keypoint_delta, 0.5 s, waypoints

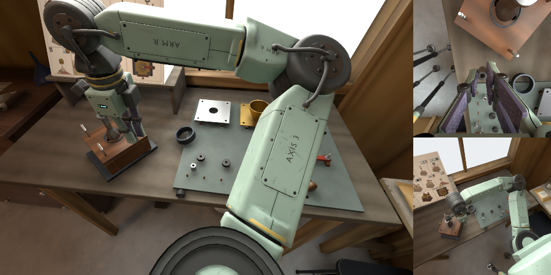R -187 335 310, 1 100 0, 17 0 99, 14. Base. Camera 486, 0 75 66, 100 0 0

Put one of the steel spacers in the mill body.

R392454503501500513496500487 B500500500
